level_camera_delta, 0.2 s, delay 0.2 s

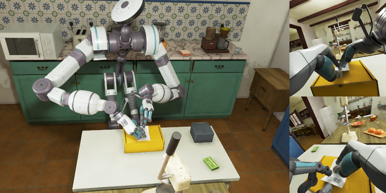R 32 937 1063, 70 69 15, 22 0 -98, 2, tips 24 41 153, 24 73 154, 9 54 88. L 31 914 1131, -17 78 -60, -35 52 78, 5, tips 23 -40 153, 24 -76 155, 9 -54 93. Base. Camera 1034, 2 53 85, 100 -4 0

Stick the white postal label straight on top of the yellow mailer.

R499504499503500501502t497499500i499503501m500500501 L499500508504500500501t498500501i500500500m500500499 B500500500
